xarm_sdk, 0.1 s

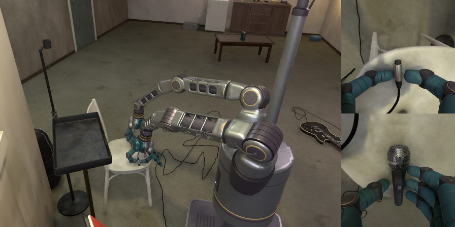R 819 -572 493, 10 -5 -99, 99 0 10, 42, tips 0 -37 232, 37 34 235, 0 33 235, -37 32 235. L 729 -332 468, 22 0 -98, 89 40 20, 25, tips 0 29 208, 37 -165 206, 0 -25 210, -37 -165 206. Camera 252 1095 1794, 15 -85 -51, -98 -20 4
right.set_servo_cartesian([819.2, -572.0, 493.1, 174.1, 2.9, 89.8])
right.set_gripper_position(175)
right.move_thumb(0.0, -36.8, 231.8)
right.move_index(36.8, 33.5, 234.7)
right.move_middle(0.0, 33.0, 234.8)
right.move_ring(-36.8, 32.3, 234.9)
left.set_servo_cartesian([729.0, -332.2, 468.4, 168.4, 4.9, 113.3])
left.set_gripper_position(106)
left.move_thumb(0.0, 28.6, 207.8)
left.move_index(36.8, -164.5, 206.4)
left.move_middle(0.0, -25.0, 210.1)
left.move_ring(-36.8, -164.5, 206.4)

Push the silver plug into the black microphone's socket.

right.set_servo_cartesian([820.5, -571.8, 491.5, 173.8, 2.9, 89.8])
right.set_gripper_position(135)
right.move_thumb(0.0, -32.0, 231.8)
right.move_index(36.9, 28.6, 234.7)
right.move_middle(0.0, 27.1, 234.8)
right.move_ring(-36.9, 26.5, 234.9)
left.set_servo_cartesian([729.0, -332.3, 468.3, 168.4, 4.9, 113.3])
left.set_gripper_position(75)
left.move_thumb(0.0, 26.0, 207.8)
left.move_index(36.9, -164.0, 206.4)
left.move_middle(0.0, -20.5, 210.2)
left.move_ring(-36.9, -164.0, 206.4)
